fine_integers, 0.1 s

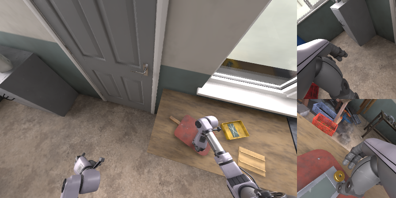R 209 -384 79, 0 0 -100, -86 51 0, 41, tips 15 19 125, 23 75 125, 5 75 126, -11 40 66, -27 38 59. L 294 325 179, 13 2 -99, -61 -79 -9, 96, tips 15 12 123, 26 -105 124, 5 -106 125, -16 -106 122, -40 -102 103. Base. Head -15 63. Camera 221 -16 953, 44 -12 -89, -26 -97 0
20860,-38434,7875,-15564,27238,-28,4133,1454,1877,12470,2303,7514,12518,500,7506,12552,-1131,4014,6611,-2706,3765,5918,29352,32479,17885,-29113,10080,-1755,9600,1501,1197,12309,2592,-10542,12444,500,-10618,12530,-1612,-10640,12166,-3973,-10203,10318,0,0,0,-2606,10986

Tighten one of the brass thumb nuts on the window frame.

20830,-38540,7322,-15595,27285,-122,4132,1462,1885,12471,2319,7557,12501,500,7501,12555,-1157,4079,6541,-2735,3777,5934,29365,32499,17897,-29110,10087,-1757,9600,1500,1195,12310,2591,-10540,12445,500,-10616,12531,-1612,-10640,12166,-3972,-10202,10319,-10,-9,4,-2598,10986
